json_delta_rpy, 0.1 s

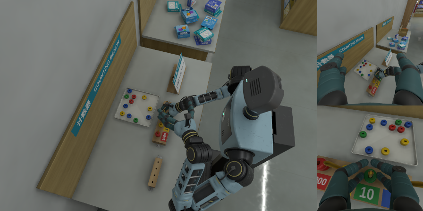R 432 -158 76, 68 9 -72, 14 -99 1, 3, tips 19 -11 128, 19 8 127, -19 22 131, -19 -21 131. L 359 58 574, 47 -82 -33, -88 -48 -7, 112, tips 19 66 131, 19 -66 131, -19 -66 131, -19 66 131. Base. Camera 372 475 1399, 6 -46 -89, -98 -19 3

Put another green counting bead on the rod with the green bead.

{"right": {"position": {"x": 0.0, "y": 0.0, "z": 1.6}, "grip": 0.25, "thumb": {"thumb_x": 0.0, "thumb_y": -6.3, "thumb_z": 0.6}, "index": {"index_x": 0.0, "index_y": 7.3, "index_z": 0.6}, "middle": {"middle_x": 0.0, "middle_y": 6.6, "middle_z": 1.0}, "ring": {"ring_x": 0.0, "ring_y": -7.0, "ring_z": 1.0}}}
